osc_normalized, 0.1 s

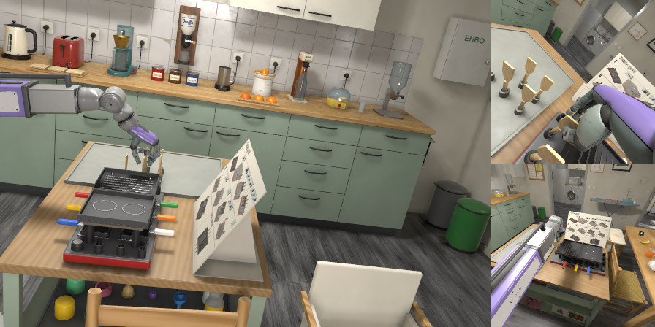R 729 -157 1006, 0 0 -100, 100 -6 0, 20, tips 15 30 122, 24 65 123, 7 66 123, -9 31 75, -18 32 67. Base. Camera 486 -1597 1580, 36 87 -34, 93 -32 17

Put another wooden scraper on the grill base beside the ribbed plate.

[0.001, 0.000, 0.050, 0.000, 0.000, 0.000, 0.57, 0.000, 0.000, 0.000, 0.000, 0.000, 0.000, 0.000, 0.000, 0.000, 0.000, 0.000, 0.000, 0.000, 0.000, 0.000, 0.000, 0.000, 0.000]
